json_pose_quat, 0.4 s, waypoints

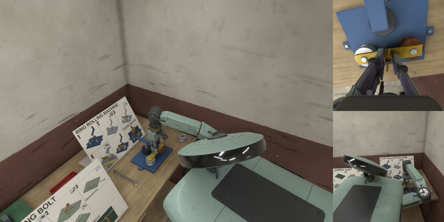R 624 -201 933, 0 0 -100, 2 -100 0, 17. Base. Camera -46 448 1843, 55 -61 -57, -74 -67 0
{"arm": {"position": [0.624, -0.201, 0.933], "rotation": [0.001, 1.000, 0.011, 0.002], "gripper": 0.017}, "base": [0.000, 0.000, 0.000]}

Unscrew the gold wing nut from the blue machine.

{"arm": {"position": [0.624, -0.200, 0.935], "rotation": [0.001, 0.997, 0.071, 0.002], "gripper": 0.000}}
